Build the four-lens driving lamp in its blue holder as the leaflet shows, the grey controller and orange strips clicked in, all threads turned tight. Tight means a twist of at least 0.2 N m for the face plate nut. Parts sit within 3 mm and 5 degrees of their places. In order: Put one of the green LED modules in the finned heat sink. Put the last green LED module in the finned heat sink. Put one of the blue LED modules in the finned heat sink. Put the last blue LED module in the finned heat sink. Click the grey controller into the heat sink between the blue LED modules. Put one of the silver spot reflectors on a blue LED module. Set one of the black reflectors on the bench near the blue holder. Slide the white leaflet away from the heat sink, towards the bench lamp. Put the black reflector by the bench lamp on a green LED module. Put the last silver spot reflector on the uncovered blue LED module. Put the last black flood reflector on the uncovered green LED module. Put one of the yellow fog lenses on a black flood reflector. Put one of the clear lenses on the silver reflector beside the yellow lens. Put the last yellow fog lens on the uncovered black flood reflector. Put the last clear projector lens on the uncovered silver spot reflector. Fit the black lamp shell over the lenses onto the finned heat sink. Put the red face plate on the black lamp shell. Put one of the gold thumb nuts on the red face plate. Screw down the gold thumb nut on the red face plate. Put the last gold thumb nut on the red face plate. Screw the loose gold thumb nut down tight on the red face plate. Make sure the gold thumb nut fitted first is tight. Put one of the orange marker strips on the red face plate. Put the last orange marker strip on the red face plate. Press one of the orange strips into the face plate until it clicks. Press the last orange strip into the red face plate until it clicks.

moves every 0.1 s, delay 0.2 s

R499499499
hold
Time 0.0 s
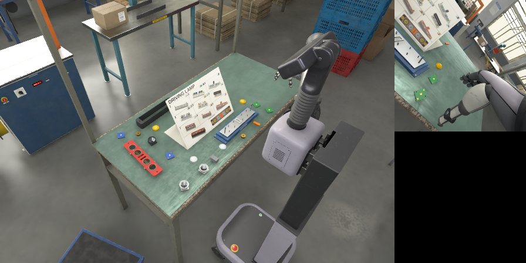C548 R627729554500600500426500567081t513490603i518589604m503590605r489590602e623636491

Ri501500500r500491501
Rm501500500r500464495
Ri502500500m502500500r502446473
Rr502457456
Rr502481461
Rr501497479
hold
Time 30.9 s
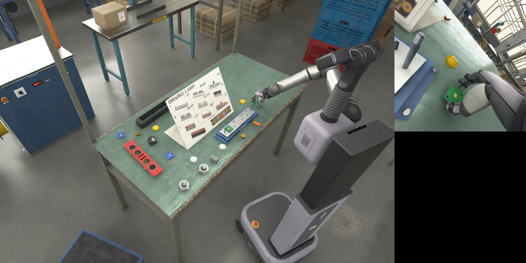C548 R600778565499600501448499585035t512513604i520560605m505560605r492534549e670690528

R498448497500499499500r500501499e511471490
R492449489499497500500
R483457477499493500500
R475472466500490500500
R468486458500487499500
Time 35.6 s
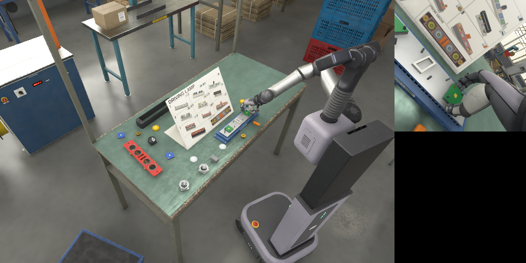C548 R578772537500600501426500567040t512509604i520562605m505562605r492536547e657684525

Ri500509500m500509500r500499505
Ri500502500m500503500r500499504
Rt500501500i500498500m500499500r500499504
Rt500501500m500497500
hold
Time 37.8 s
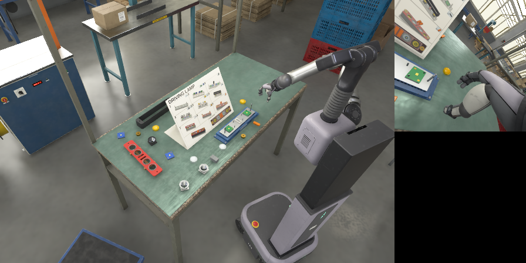C548 R604748544499600500458500591053t512507604i520572605m505572605r492533555e681668518

R550500514500522499500
R550499514500522499500e533507491
R550499514500522499500
R550499514500523500500
R551500514500523499500
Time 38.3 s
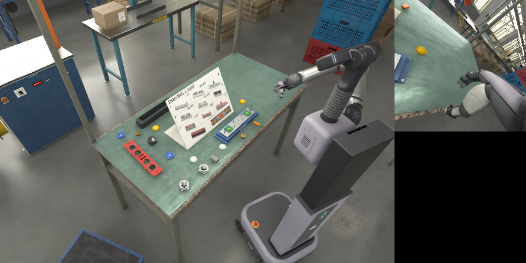C548 R626748551500600500490500600053t512507604i520572605m505572605r492533555e695669515

R550499514500523499500
R550499514500522499500
R550499514501522500500e527515487
R550500514501522500500e525517488
R548500514500522499500e523517489
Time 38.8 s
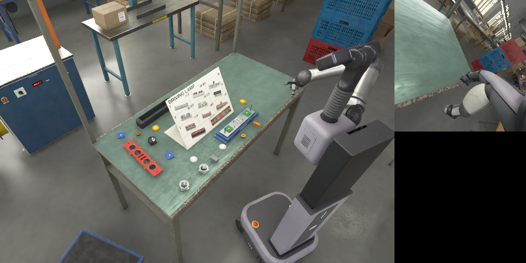C548 R649748557500600500524501597053t512507604i520572605m505572605r492533555e708674509

R543500512500520499500
R533500509500515499500
R522499506500510499500
R511499503
R504499501500503500500
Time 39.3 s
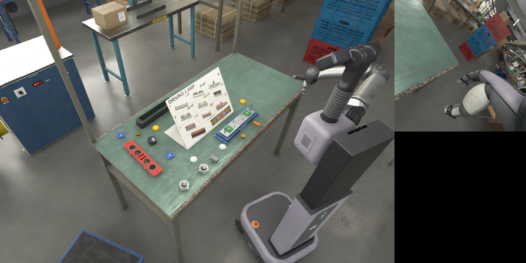C548 R669749563499600500552500585053t512507604i520572605m505572605r492533555e718680505

hold
hold
hold
hold
hold
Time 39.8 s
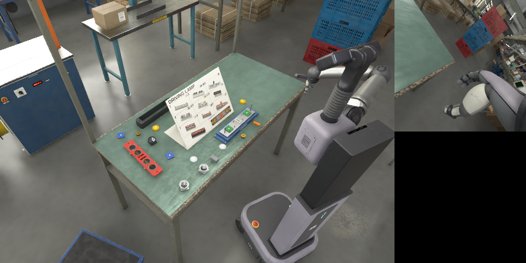C548 R672748564499600500557500582053t512507604i520572605m505572605r492533555e719681504

R498499499
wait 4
B501498500
B502494501
B503489503
B504484504
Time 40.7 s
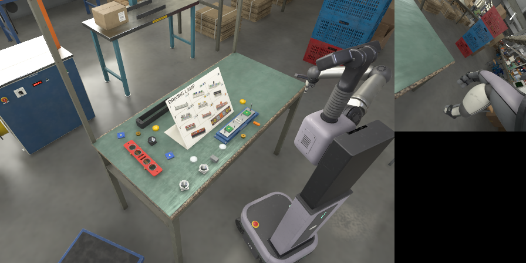C548 R671748564500600500557500582053t512507604i520572605m505572605r492533555e719681504

B505480504
B507476505
B508472506
B509467508
B510463509
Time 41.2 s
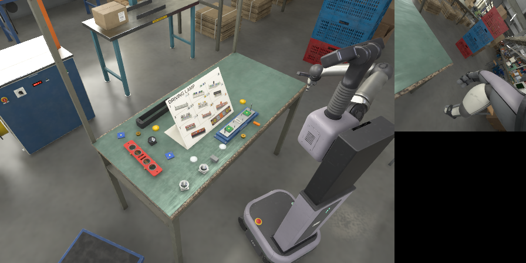C548 R677748570500600500555500583053t512507604i520572605m505572605r492533555e724681511

B512459509
B513456509
B514452511
B515448512
B516445512
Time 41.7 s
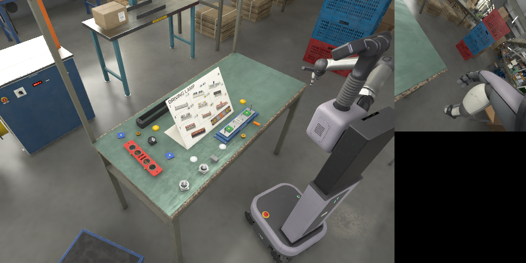C548 R687748585500600500553500585053t512507604i520572605m505572605r492533555e737681527

B517442513
B518439514
B518437514
B519435514
B520432515
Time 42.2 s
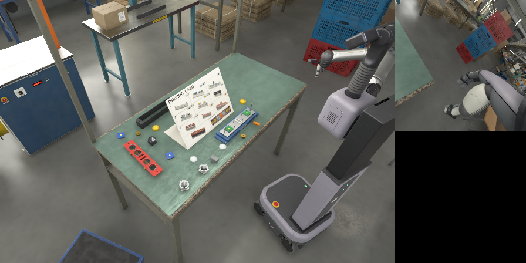C548 R702748608500600500549500587053t512507604i520572605m505572605r492533555e755681552

B521430516
B521429516
B521428516
B521426517
B522425517
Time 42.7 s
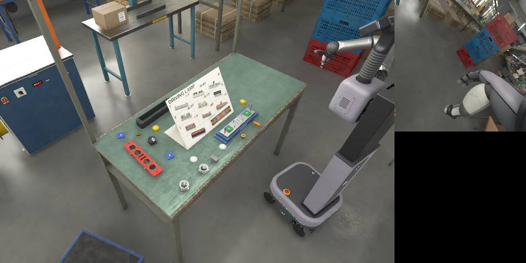C548 R720748636500600500544500590053t512507604i520572605m505572605r492533555e775681584

B522425517
B522425517
B522425517
B522425516
B522425516
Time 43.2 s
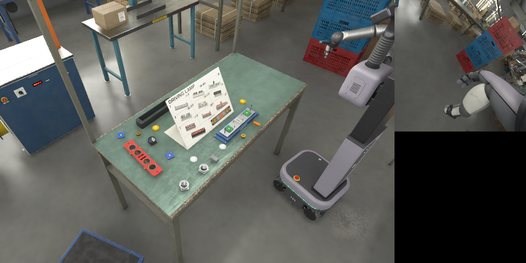C548 R736748668500600500538500592053t512507604i520572605m505572605r492533555e795681619

B521426516
B521428517
B521430516
B521431516
B520432515
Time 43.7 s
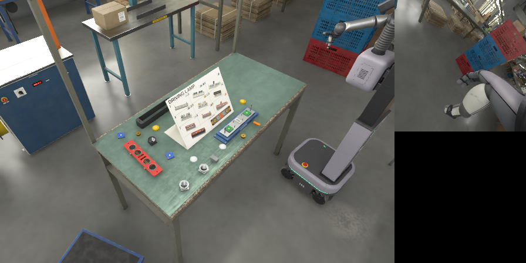C548 R752748701499600500533500595053t512507604i520572605m505572605r492533555e813681655

B519434515
B518437514
B517440513
B516443512
B515446512
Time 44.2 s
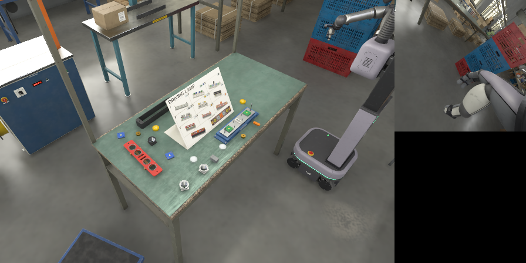C548 R763748731500600500527500596053t512507604i520572605m505572605r492533555e826681689

B515449512
B514453511
B513456510
B511460509
B510464508
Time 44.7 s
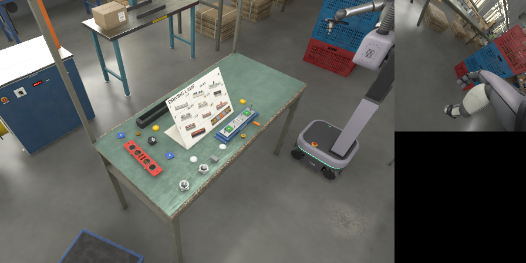C548 R771748756500600500523500597053t512507604i520572605m505572605r492533555e836681716

B509469507
B508472506
B507477505
B505481504
B504486503
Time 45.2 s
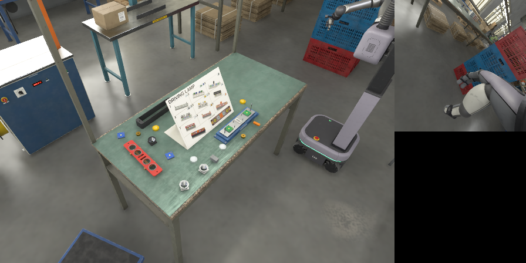C548 R776748772500600500520500598053t512507604i520572605m505572605r492533555e842681734

B503490502
B502495501
B501498501
B504498503
B508496505
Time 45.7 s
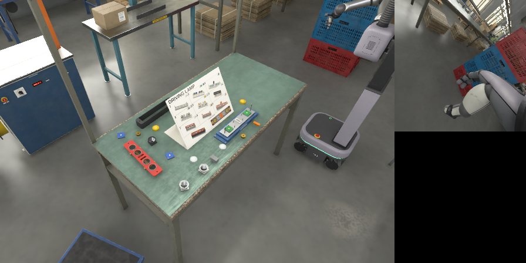C548 R777748778500600500519500598053t512507604i520572605m505572605r492533555e844681741

B514493507
B519491510
B524489513
B528487515
B533485517
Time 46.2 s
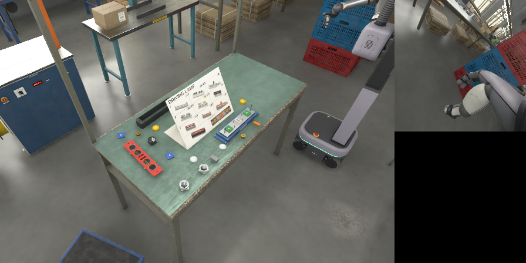C548 R773748783499600500517500598053t512507604i520572605m505572605r492533555e840681748

B537484520
B541482523
B545480525
B549478526
B552477528
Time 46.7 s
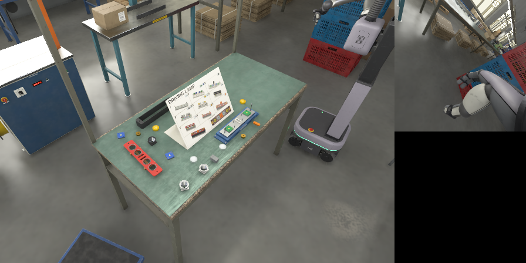C548 R754748798500600500511500599053t512507604i520572605m505572605r492533555e824681767

B555476530
B558474532
B561473533
B564472534
B566472535
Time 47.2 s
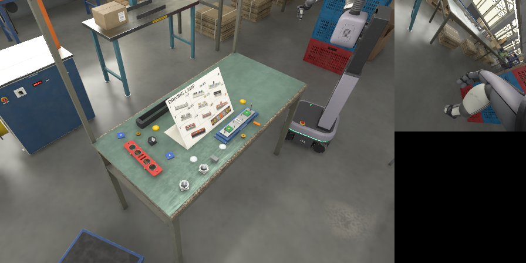C548 R725748819500600500500500600053t512507604i520572605m505572605r492533555e797681796

B568471536
B569470537
B570470538
B571470539
B572469539
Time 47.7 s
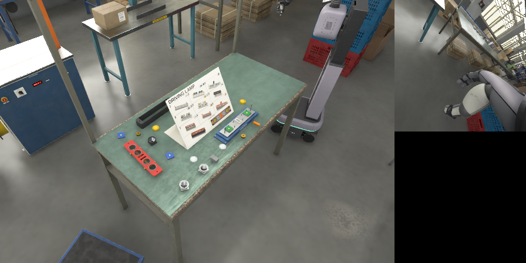C548 R685748840500600500487500599053t512507604i520572605m505572605r492533555e760681827

B572469538
B571469538
B570470538
B570470538
B569471537
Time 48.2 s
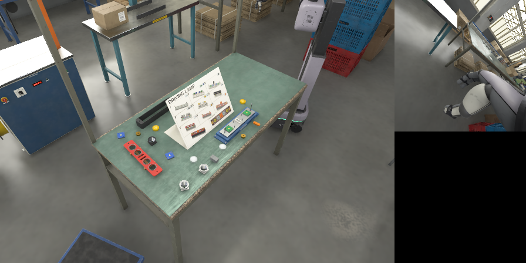C548 R639748858500600500474500596053t512507604i520572605m505572605r492533555e715681855

B567471536
B564472535
B562473533
B560474532
B557475531
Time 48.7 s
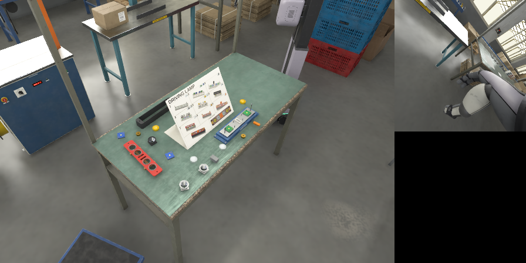C548 R593748868500600500461500592053t512507604i520572605m505572605r492533555e669681875

B554476529
B551477527
B547479525
B543481524
B539483521
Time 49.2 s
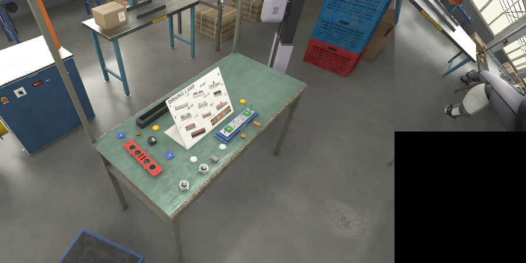C548 R555748872500600500451500587053t512507604i520572605m505572605r492533555e630681888

B535484519
B530486516
B525488514
B521491512
B517493509
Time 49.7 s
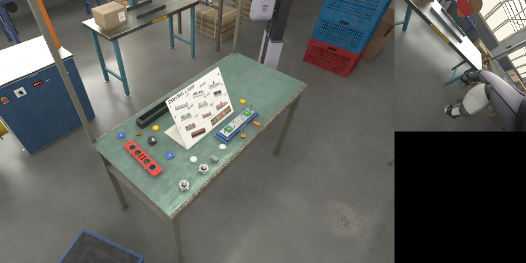C548 R529748872500600500445500583053t512507604i520572605m505572605r492533555e602681894

B512495506
B506497503
B502498502
B503497505
B507494512
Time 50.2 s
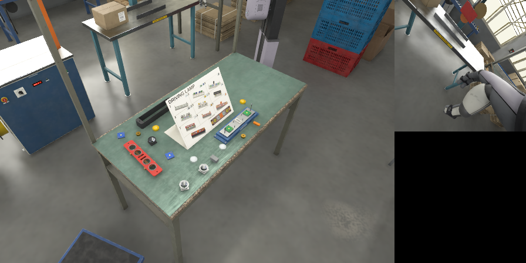C548 R518749872500600500442500582053t512507604i520572605m505572605r492533555e591681895

B511491519
B515488527
B519485534
B524481540
B527478546
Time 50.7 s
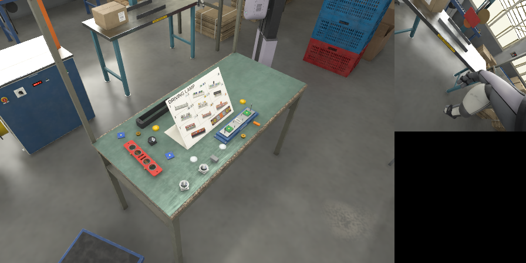C548 R511748869500600499438500578053t512507604i520572605m505572605r492533555e582681896

B531476553
B534474559
B538471564
B541469568
B544468573
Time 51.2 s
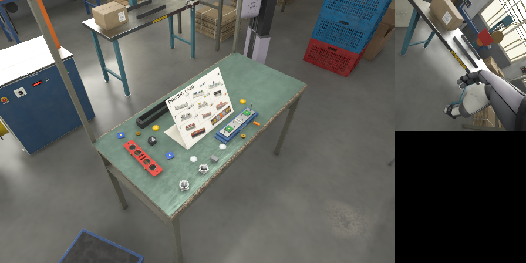C548 R484748855500600499425500566053t512507604i520572605m505572605r492533555e549681894

B546467577
B547465580
B549463583
B551463585
B552462586
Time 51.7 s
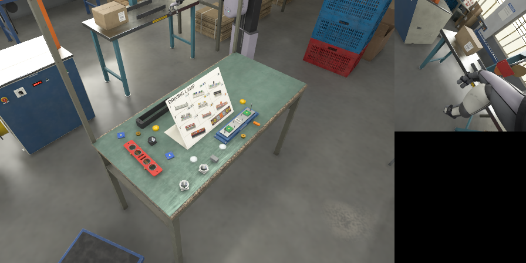C548 R448748825500600500410500544053t512507604i520572605m505572605r492533555e501681880

B553462587
B553462588
B553462588
B552462587
B551463585
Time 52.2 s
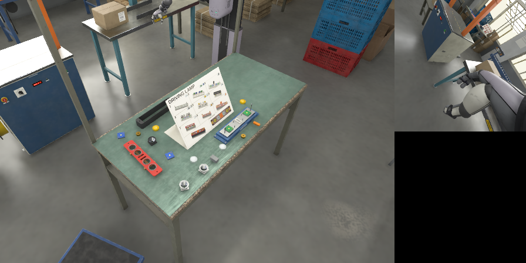C548 R419748779500600500401500514053t512507604i520572605m505572605r492533555e451681848

B549464583
B548465581
B546466578
B544468573
B541469569
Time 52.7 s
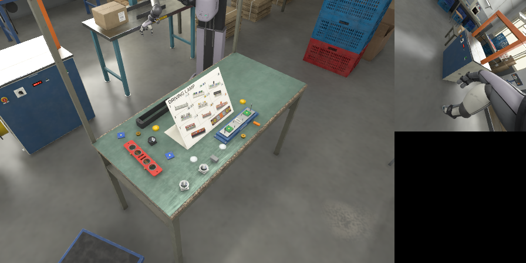C548 R405748728500600500401500483053t512507604i520572605m505572605r492533555e415681803

B538471564
B534474559
B531476553
B527478547
B524481541
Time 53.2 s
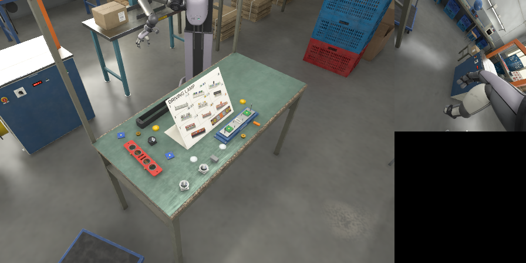C548 R406749685501600500408500460053t512507604i520572605m505572605r492533555e397681761

B520485534
B516488527
B511491520
B507494513
B503497506
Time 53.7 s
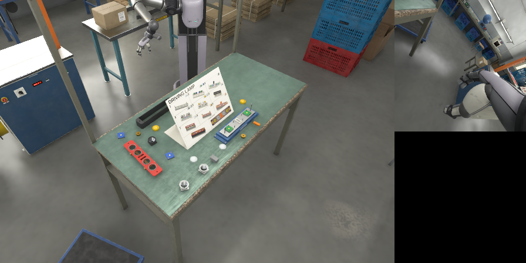C548 R411749661500600500415500447053t512507604i520572605m505572605r492533555e392681735

B503496503
B507493504
B513487507
B518481510
B523476513
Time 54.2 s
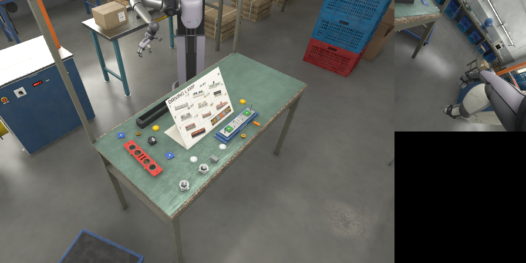C548 R412748656500600500417500445053t512507604i520572605m505572605r492533555e390681729

B529471516
B534466519
B538462521
B541458523
B545455525
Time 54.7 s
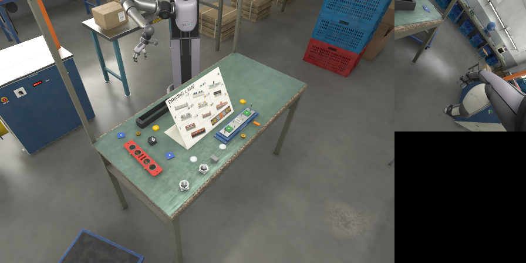C548 R406748638500600500420500441053t512507604i520572605m505572605r492533555e380681710

B548453527
B550451528
B552449529
B553448530
B553447530
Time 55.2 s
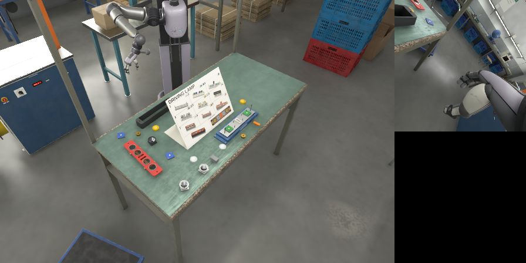C548 R397748605500600500425500433053t512507604i520572605m505572605r492533555e365681675

B552447529
B552449529
B550451528
B548453527
B545455525
